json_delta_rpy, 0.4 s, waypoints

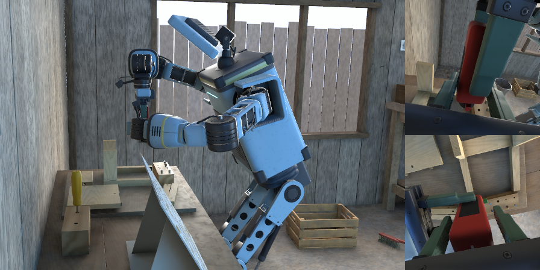R 454 97 1069, -1 0 -100, -1 -100 0, 66. L 453 103 1038, -13 -98 -17, -99 13 0, 44. Base. Camera 644 1940 1405, -22 -95 -21, -98 22 2

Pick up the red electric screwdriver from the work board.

{"right": {"position": {"x": -0.9, "y": 0.2, "z": -23.1}, "rotation": {"roll": -0.6, "pitch": -0.3, "yaw": 0.5}}, "left": {"position": {"x": -0.3, "y": 0.0, "z": 1.6}, "rotation": {"roll": -0.1, "pitch": 0.0, "yaw": 0.0}, "grip": 0.27}, "base": {"forward": 0.0, "left": -0.1, "turn_left": 0.0}}
